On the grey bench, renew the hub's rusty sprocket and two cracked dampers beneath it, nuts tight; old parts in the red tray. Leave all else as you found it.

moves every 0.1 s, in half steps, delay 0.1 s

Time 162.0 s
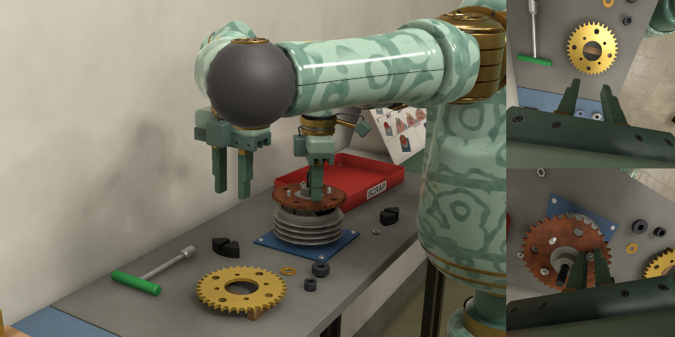C518 R529610546499600499516500401012e577567601 L492587491500600502582501443034e499529418

R502494500502386500500
R502492500500412500500
R502496500500456500500
hold
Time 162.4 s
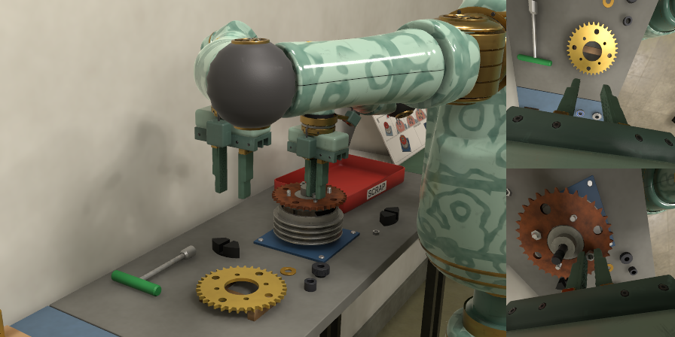C518 R529609546499600500576500435012e578571598 L492587491500600501582501443034e499529418

hold
hold
R502470500
R505444505500508500500
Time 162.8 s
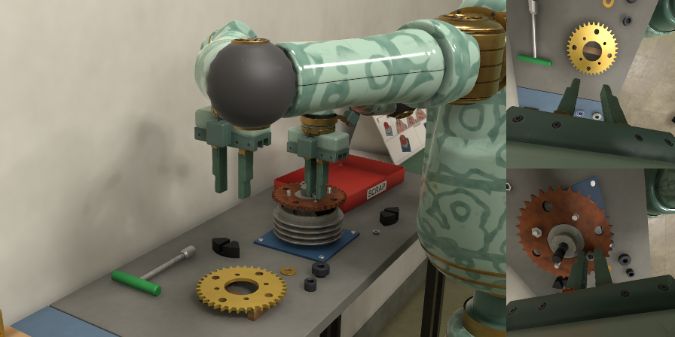C518 R529609546499600500577501436012e578571598 L492587491500600501582501443034e499529418

R523454530500542500500e503454545
R545480558500580500500e535468569
R560508577498600498500e562482579
R565528584498604498500e579494576
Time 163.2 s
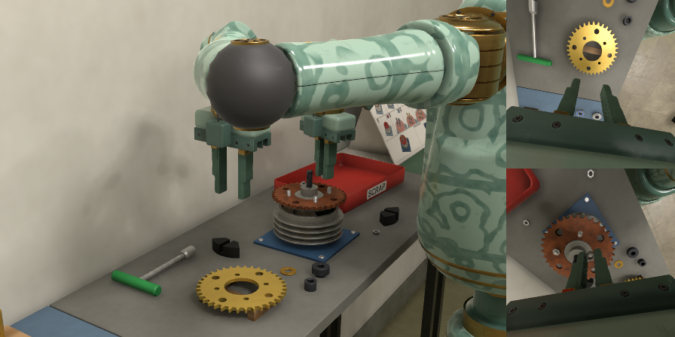C518 R534601552498600500555501417012e579563607 L492587491500600502582501443034e499529418

R565542584500604498500e588506567
R563550582500604498500e594512556
R561560575500604498500e598516545
R555566570500604500500e594520530
